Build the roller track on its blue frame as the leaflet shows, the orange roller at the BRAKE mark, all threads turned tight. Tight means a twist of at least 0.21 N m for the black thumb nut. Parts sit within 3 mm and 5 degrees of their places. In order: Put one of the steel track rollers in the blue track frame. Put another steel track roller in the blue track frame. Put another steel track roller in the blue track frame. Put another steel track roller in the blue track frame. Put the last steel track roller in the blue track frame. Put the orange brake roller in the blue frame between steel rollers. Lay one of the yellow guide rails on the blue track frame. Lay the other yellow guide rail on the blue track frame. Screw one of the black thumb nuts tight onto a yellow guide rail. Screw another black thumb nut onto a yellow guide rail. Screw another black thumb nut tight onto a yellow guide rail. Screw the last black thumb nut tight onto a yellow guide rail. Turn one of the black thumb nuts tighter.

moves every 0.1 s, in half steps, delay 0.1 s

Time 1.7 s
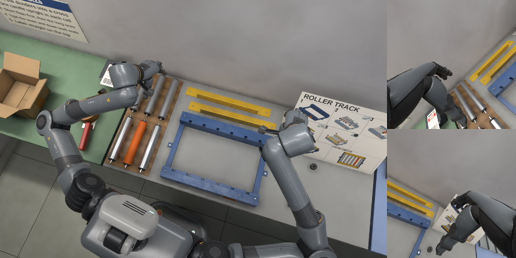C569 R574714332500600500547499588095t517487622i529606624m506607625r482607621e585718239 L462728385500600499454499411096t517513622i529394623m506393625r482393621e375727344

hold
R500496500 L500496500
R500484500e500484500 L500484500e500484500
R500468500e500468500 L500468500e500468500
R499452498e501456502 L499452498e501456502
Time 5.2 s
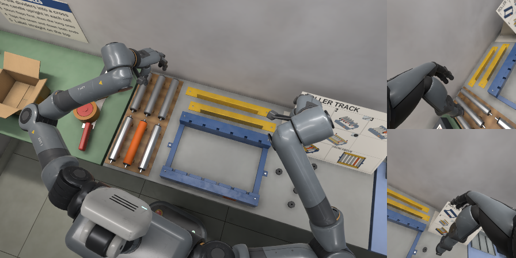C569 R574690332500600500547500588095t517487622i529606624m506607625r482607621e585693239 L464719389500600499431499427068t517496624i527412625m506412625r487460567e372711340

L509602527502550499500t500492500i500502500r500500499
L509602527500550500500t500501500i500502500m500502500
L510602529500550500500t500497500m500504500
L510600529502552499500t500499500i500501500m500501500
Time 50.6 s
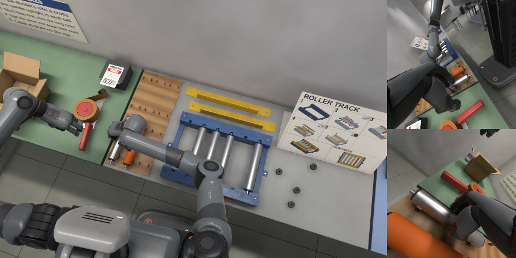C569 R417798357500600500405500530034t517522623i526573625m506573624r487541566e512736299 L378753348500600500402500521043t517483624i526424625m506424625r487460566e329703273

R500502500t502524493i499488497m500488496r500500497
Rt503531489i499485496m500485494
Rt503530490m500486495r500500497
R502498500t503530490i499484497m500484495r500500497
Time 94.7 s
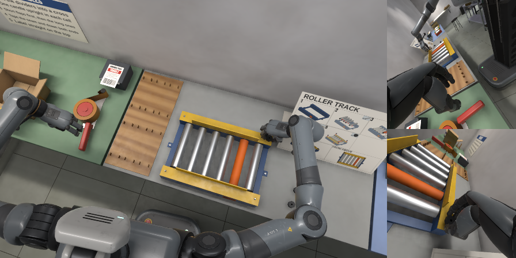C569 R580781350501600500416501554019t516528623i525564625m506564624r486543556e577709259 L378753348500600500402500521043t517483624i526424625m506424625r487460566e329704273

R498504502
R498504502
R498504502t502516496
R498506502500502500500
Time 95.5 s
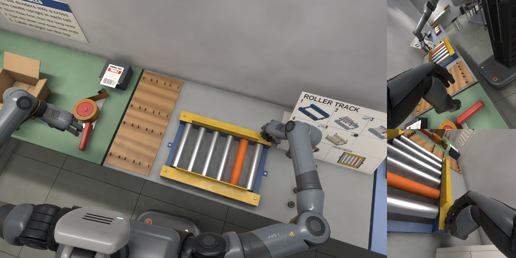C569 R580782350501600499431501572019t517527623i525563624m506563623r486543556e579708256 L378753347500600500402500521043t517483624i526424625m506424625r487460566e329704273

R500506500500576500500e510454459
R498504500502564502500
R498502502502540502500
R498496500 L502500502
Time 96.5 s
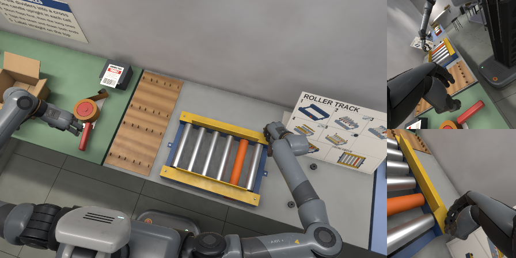C569 R580782351501600500478501597020t516527623i525564624m506564624r486543556e581698246 L378753348500600500402500521043t517483624i526424625m506424625r487460566e329704273

Rt500499500i500501500m500501500
Rt500499500i500501500m500501500
Rt500499500i500502500m500502500
Rt500498500i500502500m500503500
Rt500496500i500504500m500504500
hold
Rt501498500i500504500m500503500r500499502
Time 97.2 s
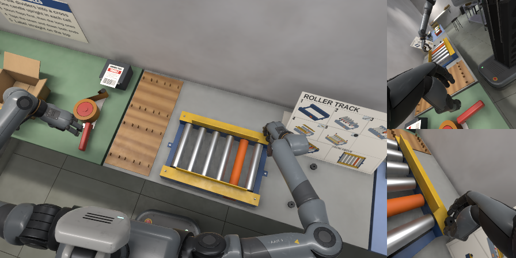C569 R580782351501600500478501597028t516522624i525568625m506568624r486543556e581698246 L378753348500600500402500521043t517483624i526424625m506424625r487460566e329704273

Rt501501500r500499505
R500500500t501501500i500502500m500502500r500499505
R484500511500498502500r500499505
R466500527i500501500r500499505
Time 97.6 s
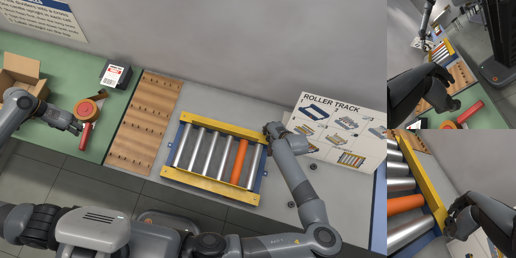C569 R580782351501600500478501597032t517522624i526571625m506570624r487541561e581698246 L378753348500600500402500521043t517483624i526424625m506424625r487460566e329704273

R468500537500496502500r500499505
R479500541500494500500 L498502500
R502500540t500508499
R525500536502496500500t498508499 L500500502
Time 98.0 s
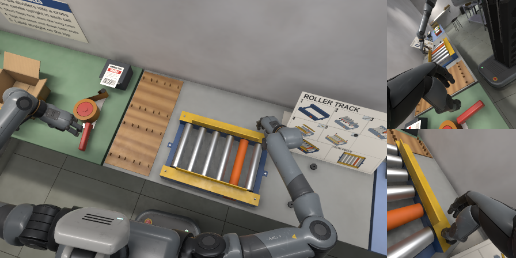C569 R574782358500600499475500597036t519518624i526571625m506571624r487540566e580702251 L378753347500600500402500521043t517483624i526424625m506424625r487460566e329704273

R542500518502496500500t497506499
R546502497500496500500t497502500 L504498499
R534500477500496500500t499499500m500501500
R518500466500496500500t499497500
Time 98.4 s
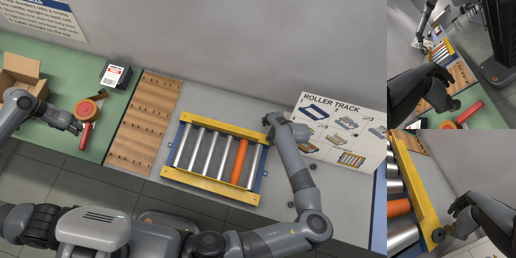C569 R582782361500600500472500596028t517526623i526572625m506571624r487540566e579704255 L378753348500600500402500521043t517483624i526424625m506424625r487460566e329704273

R495500462500496500500t500494501 L500500500
R475502464500496500500t501493501
R459502477500496500500t503493501
R448502496498494500500t506497501e500490500 L498500498
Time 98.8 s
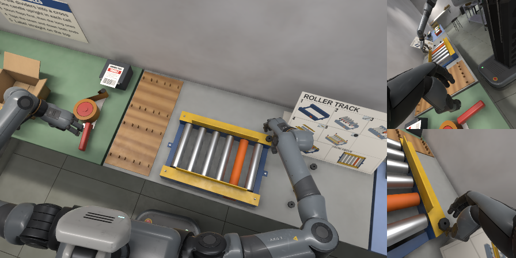C569 R581782354500600500469500595035t512520623i526571625m506572624r487540566e581701249 L379753348500600500402500521043t517483624i526424625m506424625r487460566e329704273

R455500519t507502501 L494500499
R470498536500496502500t505506500
R496500542500496502500t503509499
R520500539502496500500t500510499 L502500502
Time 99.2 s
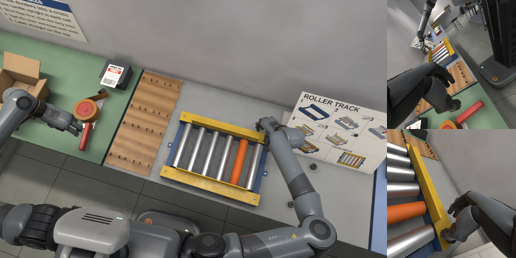C569 R574782357500600500466500594039t520515624i526572625m506572624r487540566e580702252 L378753347500600500402500521043t517483624i526424625m506424625r487460566e329703273

R537500521502496500500t497508499
R543500502500494500500
R537502483t496500500 L504500499
R524502467500496498500t496497500
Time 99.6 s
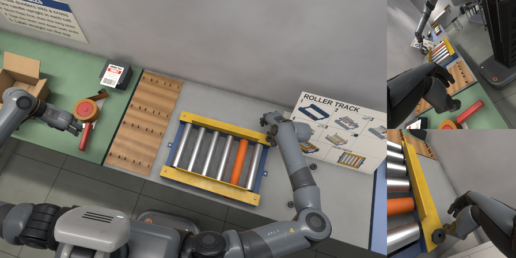C569 R580782361499600500462500593026t519528623i526572625m506572624r487540566e579705256 L378753348500600500402500521043t517483624i526424625m506424625r487460566e329703273

R502502459500496500500t497494501
R478502461500496500500t499492501
R460502473500496500500t502492502
R447502490498496502500t506495501
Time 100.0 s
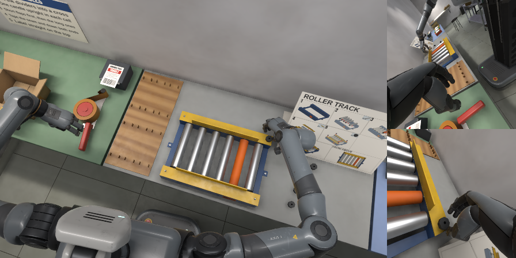C569 R581782354501600500460500592033t510522623i526572625m506572624r487540566e580703251 L379753348500600500402500521043t517483624i526424625m506424625r487460566e329703273

R450500516498496502500t508500501 L494500499
R466500533500494500500t507505500
R492500540t504509500
R514500542502496500500t501511499
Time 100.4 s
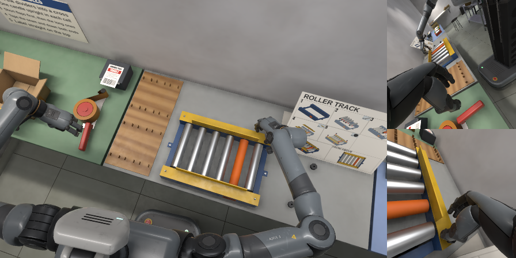C569 R573782356500600500457501590041t520514624i526572625m506572624r487540566e580703252 L378753347500600500402500521043t517483624i526424625m506424625r487460566e329703273

R534498528502496500500t498510499
R545500510500494500500t496505499e495504515
R538502487t496501499 L504498499
R527500468500496500500t495497500 L504498499
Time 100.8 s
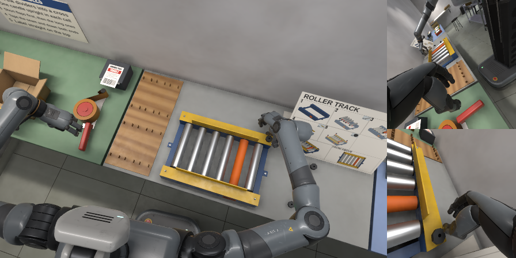C569 R579782361500600500454500589026t520528623i526572625m506572624r487540566e578706258 L378753348500600500402500521043t517483624i526424625m506424625r487460566e329704273

R504500458500496500500t496495501
R482502459500496500500t498492502
R462502471498496500500t502491502
R448502486498496502500t505494501
